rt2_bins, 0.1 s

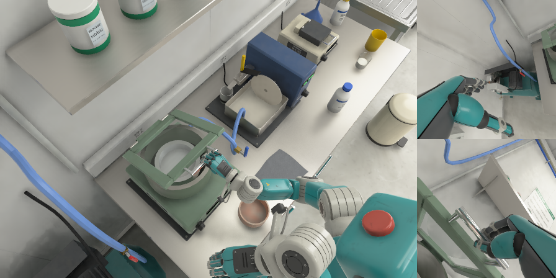R 344 -345 386, 65 -57 -50, 38 -33 87, 0, tips 10 24 83, 14 32 81, 2 32 81, -8 32 80, -18 36 72. L 299 -37 662, 0 0 -100, -100 0 0, 63, tips 10 8 81, 14 -69 82, 3 -70 83, -8 -70 80, -19 -69 68. Camera 347 14 1209, -3 -46 -89, -100 5 0

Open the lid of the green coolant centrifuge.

0 135 120 145 128 125 128 253 128 128 128 128 129 129 128 128 128 128 128 128 128 128 128 128 128 128 128 128 128 0 128 128 128 128 128 128 128 128 128 128 128 128 128 128 128
